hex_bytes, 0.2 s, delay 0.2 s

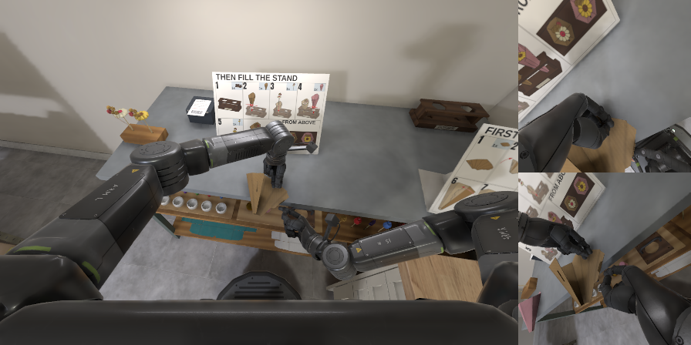R 54 610 244, -93 23 28, 36 56 75, 0, tips 32 78 95, 29 110 122, 5 40 64, -10 37 59, -22 38 54. L 65 603 377, -5 84 -54, -8 -55 -83, 0, tips 15 -47 120, 25 -50 125, 3 -47 123, -10 -41 62, -22 -39 56. Base. Head 0 54. Camera 620, 0 81 58, 100 0 0

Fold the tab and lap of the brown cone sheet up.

8307E8823800800800FFF800800800800800800800800800800800800800800800806800812800800800FFF800800800800800800800800800800800800800800800800800800800800
